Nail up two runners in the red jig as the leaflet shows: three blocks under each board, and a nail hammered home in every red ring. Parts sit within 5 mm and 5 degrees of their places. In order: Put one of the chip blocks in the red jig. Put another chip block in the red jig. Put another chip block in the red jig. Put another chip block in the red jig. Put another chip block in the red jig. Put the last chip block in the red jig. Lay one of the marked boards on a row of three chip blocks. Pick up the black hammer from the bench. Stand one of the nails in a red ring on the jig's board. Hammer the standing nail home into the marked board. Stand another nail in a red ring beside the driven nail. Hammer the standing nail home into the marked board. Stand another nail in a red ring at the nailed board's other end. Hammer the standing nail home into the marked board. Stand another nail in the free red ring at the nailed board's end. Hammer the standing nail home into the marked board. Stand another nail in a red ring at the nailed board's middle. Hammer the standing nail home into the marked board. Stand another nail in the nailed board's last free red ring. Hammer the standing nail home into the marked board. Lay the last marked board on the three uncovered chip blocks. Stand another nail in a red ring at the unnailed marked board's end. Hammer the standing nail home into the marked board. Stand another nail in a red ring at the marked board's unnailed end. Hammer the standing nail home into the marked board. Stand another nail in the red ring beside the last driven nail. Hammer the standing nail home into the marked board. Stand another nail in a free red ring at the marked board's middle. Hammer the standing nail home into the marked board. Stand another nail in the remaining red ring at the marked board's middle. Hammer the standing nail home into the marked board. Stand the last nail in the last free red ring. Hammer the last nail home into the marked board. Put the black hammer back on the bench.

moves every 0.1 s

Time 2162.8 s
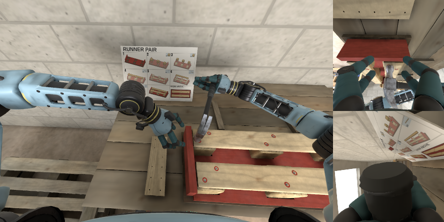C551 R539577372406494534490599490000t519521628i519530641m481519640r481489640e609567281 L510597303557582498503500600059t519538631i519462631m481462631r481538631e404538290 E500550

R515368506458497517500i500451487m500498500e511441500
R498499496496500500500i500463493m500494499e500498501
R481625489536504484500i500461492e487559504
R474690487558506476500i500456491m500496499e466591509
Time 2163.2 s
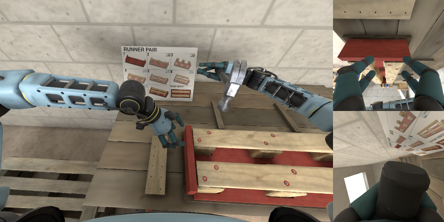C551 R538579373406495534491599490000t519524627i519534641m481512640r481490640e611560281 L510597304558582499503500600059t519538631i519462631m481462631r481538631e404538291 E500550

R481631488542505483500t500532464i500453490m500498500e473565506
R499499496499501500500i500450488e502500498
R516374504461497514500i500448487e527439494
R529310508442495523500i500445485e527412495
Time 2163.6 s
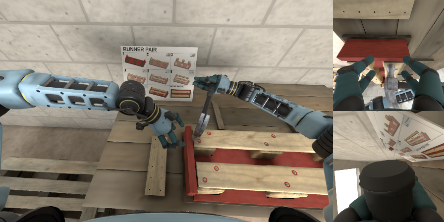C551 R539578372406494535490599490000t519523627i519532641m481520641r481489640e609567281 L510597303558582498503500600059t519538631i519462631m481462631r481538631e404538290 E500550

R521367503457497517500i500453489m500497500e515440495
R502498495496500500500i500461493m500494499e502496499
R483625489536503484500i500458492m500492499e487556504
R474689487558505476500i500455491e466590511
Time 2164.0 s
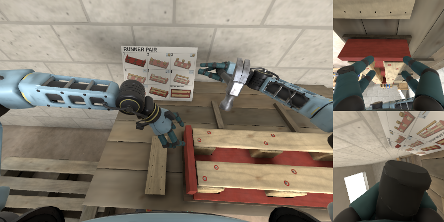C551 R541570373406495534487597481000t519524626i519534641m481513640r481489640e612560281 L510596304558582499503500600059t519538631i519462631m481462631r481538631e404538291 E500550

R481631488541505483500i500452490m500497499e474565505
R498498496499502500500i500448488m500499500e503500497
R511420502473499508500i500447487m500499500e520460497
R512437504475499506500i500443485e514466499
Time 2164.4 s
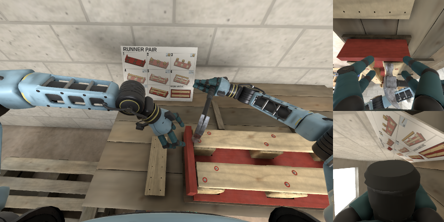C551 R539585371407495535493600497000t519523627i519533641m481519641r481489640e610568280 L510597303558582498503500600059t519538631i519462631m481462631r481538631e404538290 E500550

R506488503486499501500i500443484m500493499e500489504
R501511503493500499500i500442483m500491498e495501507
Re497501504
R499499499i500442482m500490498
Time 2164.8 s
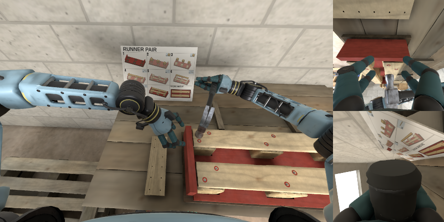C551 R540587372406497535494599491000t519523627i519533641m481515640r481490640e609566281 L510597303557582498503500600059t519538631i519462631m481462631r481538631e404538290 E500550

Rm500494499
R500497497496500500500i500441481m500494499
R499498499m500493499 L501499499500500499500
Rt500533463i500441480 L503500500500499497500
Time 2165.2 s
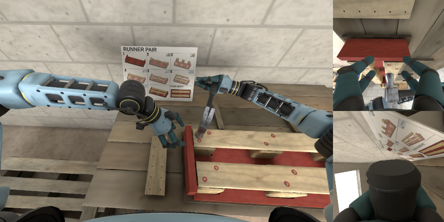C551 R540586372406497535494600492000t519523627i519532641m481515640r481490640e610566281 L510597303558582498503500600059t519538631i519462631m481462631r481538631e404538290 E500550

Ri500441481m500492499 L506499500500498493500
Ri500441480m500491498 L510498499501497490500
R500495497i500441481m500489498 L514498499501497487500
R503491497493500501500m500488497 L516498499501496486500
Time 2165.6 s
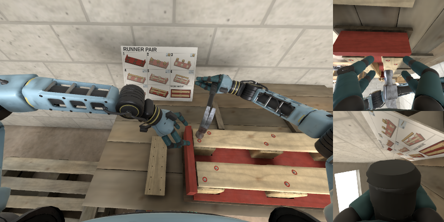C551 R540586372406497535494600492000t519523627i519532641m481514640r481490640e610566281 L514596304567574501500499600059t519538631i519462631m481462631r481538631e403540290 E500550

R508483497491500502500 L517498500500496485500
R514473496488500503500m500489498 L516498500501495485500
R518464495486499503500e510480493 L517498500501496485500
R522459495485499504500i500441481e510479492 L517498499501496485500
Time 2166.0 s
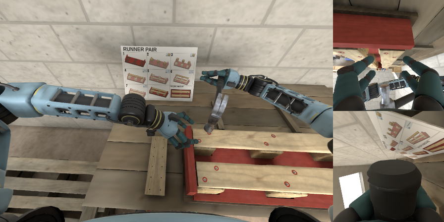C551 R545577371407498535491598483000t519523627i519532641m481512640r481490639e613562279 L521595305579561505494499600059t519538631i519462631m481462631r481538631e403544291 E500550

R523457494485499504500m500488497e509477494 L517497499501496485500
R523457495484499504500e508478492 L516497499501495485500
R518464495486499503500e505484496 L516497499500495485500
R510477497e502491498 L517498499500496485500
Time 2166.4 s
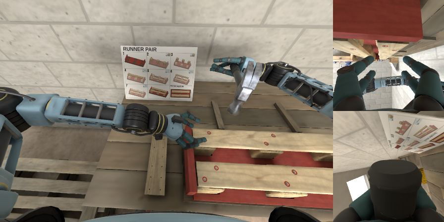C551 R553565370406499535488595472000t519523627i519532641m481509639r481490639e616555275 L526594305587549510489499599059t519538631i519462631m481462631r481538631e404553292 E500550

Rm500491498e500495500 L513498500501496488500
L508499500501498492500
Rm500492498
hold
